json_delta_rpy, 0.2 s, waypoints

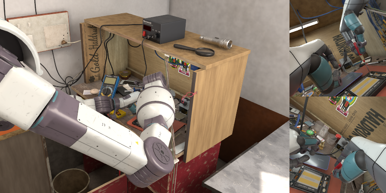R 796 -5 860, 6 6 -100, 98 18 7, 0, tips 22 44 153, 25 70 155, 9 56 79. L 791 97 827, 69 -31 -65, -65 11 -75, 0, tips 24 -45 133, 27 -72 136, 9 -54 92. Base. Camera -74 -853 1592, 58 66 -47, 76 -65 3

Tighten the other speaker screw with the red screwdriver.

{"right": {"position": {"x": 3.4, "y": -0.3, "z": -0.2}, "rotation": {"roll": 1.2, "pitch": 0.2, "yaw": 23.7}, "thumb": {"thumb_x": 2.0, "thumb_y": 14.1, "thumb_z": -4.7}, "index": {"index_x": 2.1, "index_y": -14.6, "index_z": -5.5}}, "left": {"position": {"x": 0.1, "y": 0.6, "z": -0.7}, "thumb": {"thumb_x": -0.2, "thumb_y": 0.4, "thumb_z": 0.1}, "index": {"index_x": -0.2, "index_y": -0.3, "index_z": -0.1}, "middle": {"middle_x": 0.0, "middle_y": 0.5, "middle_z": -0.9}}, "base": {"forward": 0.0, "left": -0.1, "turn_left": 0.0}}
